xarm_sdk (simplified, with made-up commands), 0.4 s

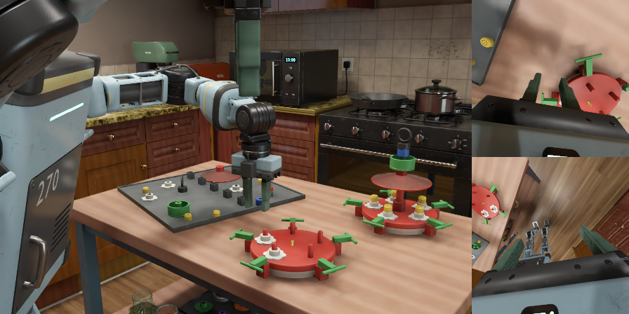R 422 -266 426, 0 0 -100, 0 -100 0, 110. L 465 254 82, 1 0 -100, 82 -58 1, 36. Base. Camera 399 -795 473, 2 97 -25, 100 -2 -2
right.set_servo_cartesian([422.1, -265.6, 425.6, -179.9, 0.0, 0.1])
right.set_gripper_position(850)
left.set_servo_cartesian([465.3, 254.0, 82.2, 179.6, -0.2, 54.6])
left.set_gripper_position(281)
base.move(0.0, 0.0, 0.0)

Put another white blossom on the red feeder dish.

right.set_servo_cartesian([422.0, -265.5, 425.6, -179.9, 0.1, 0.1])
left.set_servo_cartesian([451.8, 353.4, 74.5, 180.1, -0.3, 55.8])
base.move(-0.1, 0.1, 0.0)
